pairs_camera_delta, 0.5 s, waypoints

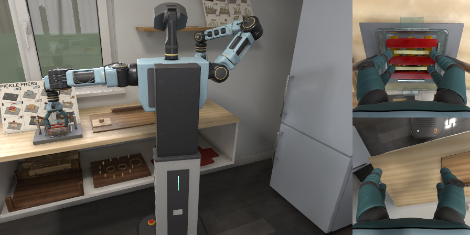R 145 -264 1529, -1 92 38, -99 5 -15, 112, tips 19 -66 131, 19 66 131, -19 66 131, -19 -66 131. L -679 41 1430, 8 98 17, -93 14 -35, 71, tips 18 44 131, 19 -44 131, -19 -44 131, -19 44 131. Base. Camera 656, 1 -92 -38

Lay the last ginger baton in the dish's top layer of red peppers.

R: ring ring_x=+0 ring_y=+0 ring_z=+0 | L: rotation rx=+0.1 ry=+0.0 rz=+0.1 grip=+8 thumb thumb_x=+0 thumb_y=+4 thumb_z=+0 index index_x=+0 index_y=-4 index_z=+0 middle middle_x=+0 middle_y=-2 middle_z=+0 ring ring_x=+0 ring_y=+1 ring_z=+0 | base forward=+0 left=+0 turn_left=+0.0
